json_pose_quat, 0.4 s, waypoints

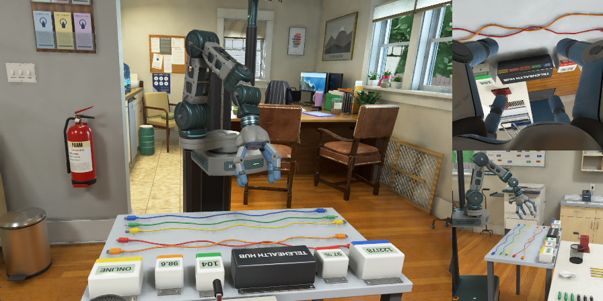R 502 -75 192, 46 -3 -89, 81 42 40, 111, tips 0 -65 158, 65 0 158, 0 65 158, -65 0 158. Base. Camera 1267 -503 509, -89 37 -26, 38 92 3
{"arm": {"position": [0.502, -0.075, 0.192], "rotation": [0.205, 0.525, 0.818, 0.114], "gripper": 0.111, "thumb": [0.000, -0.065, 0.158], "index": [0.065, 0.000, 0.158], "middle": [0.000, 0.065, 0.158], "ring": [-0.065, 0.000, 0.158]}, "base": [0.000, 0.000, 0.000]}

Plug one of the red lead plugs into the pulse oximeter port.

{"arm": {"position": [0.516, -0.089, 0.169], "rotation": [0.249, 0.486, 0.835, 0.066], "gripper": 0.112, "thumb": [0.000, -0.066, 0.158]}}
